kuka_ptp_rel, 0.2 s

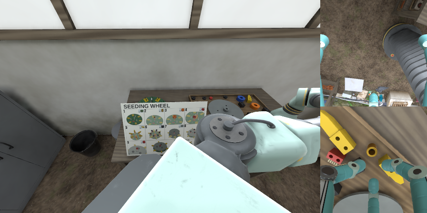R joints 81 139 -116 67 -91 75 28, -188 -733 905, 0 0 -100, 61 79 0, 31, tips 0 -23 147, 20 12 146, -20 12 147. L joints 118 35 -94 89 -112 127 -79, 496 189 1209, 0 0 -100, 0 -100 0, 142, tips 0 82 147, 71 -41 147, -71 -41 147. Torso joints 406. Base. Head -50 46. Camera 74 -64 1443, 45 -53 -72, -77 -64 0

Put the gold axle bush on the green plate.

R: PTP_REL {A1 0.47, A2 -0.04, A3 -0.36, A4 -1.22, A5 0.19, A6 0.14, A7 -0.91}
R: GRIP(30.2)
L: PTP_REL {A1 -0.02, A2 0.03, A3 -0.03, A4 -0.05, A5 0.00, A6 -0.02, A7 -0.07}
